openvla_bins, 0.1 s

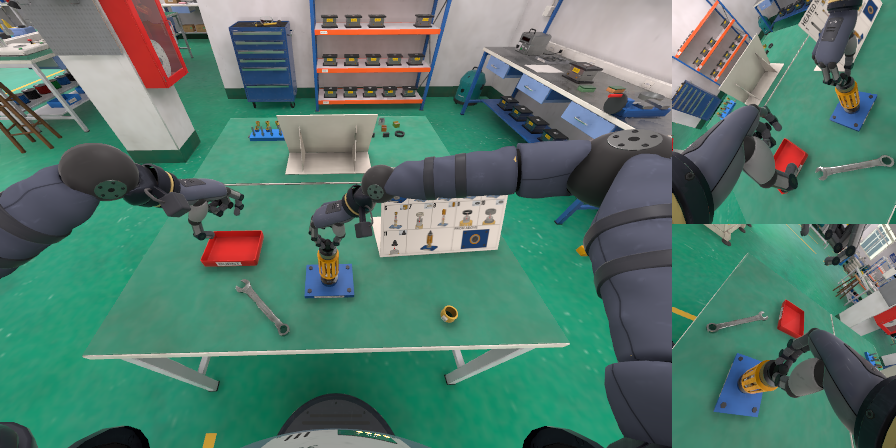R -20 49 603, 0 67 74, -98 -14 12, 11, tips 17 34 124, 23 60 125, 6 61 125, -10 43 56, -22 42 51. L -238 1 505, 0 67 75, -49 65 -58, 38, tips 15 -10 114, 15 -83 115, 7 -44 74, -10 -40 66, -21 -39 60. Base. Head 0 48. Camera 685, 0 -67 -74

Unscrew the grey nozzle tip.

128 128 128 128 107 105 0 128 128 128 128 128 128 128 128 128 128 128 128 128 128 128 128 128 128 128 128 128 102 128 128 128 128 128 128 128 128 128 128 128 128 128 128 128 128 128 128 128 128
